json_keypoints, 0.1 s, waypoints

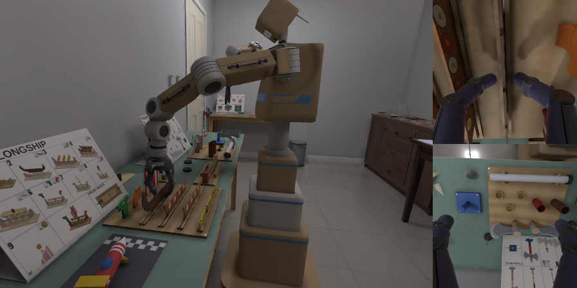R 307 -351 314, 0 0 -100, 0 100 0, 126, tips 0 -74 146, 0 74 147. L 442 438 34, -1 0 -100, 100 1 -1, 21, tips 0 19 146, 0 -18 147. Base. Camera 113 1166 423, 17 -95 -25, -98 -18 2
{"right": {"points": [307.1, -351.1, 434.0, 307.4, -424.3, 314.0, 307.6, -278.2, 313.9], "thumb": [0.0, -74.4, 146.1], "index": [0.0, 73.7, 146.7]}, "left": {"points": [442.5, 437.9, 154.4, 461.9, 438.7, 34.3, 421.3, 438.3, 34.6], "thumb": [0.0, 19.0, 145.9], "index": [0.0, -18.3, 146.7]}, "base": [0.0, 0.0, 0.000]}

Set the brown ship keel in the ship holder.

{"right": {"points": [307.6, -351.3, 433.4, 307.4, -424.3, 313.4, 307.5, -278.2, 313.5], "index": [0.0, 73.6, 146.8]}, "left": {"points": [441.4, 437.1, 151.8, 461.1, 438.0, 31.8, 421.0, 437.6, 31.9], "thumb": [0.0, 19.5, 146.1], "index": [0.0, -18.6, 146.8]}, "base": [0.3, -0.6, -0.001]}
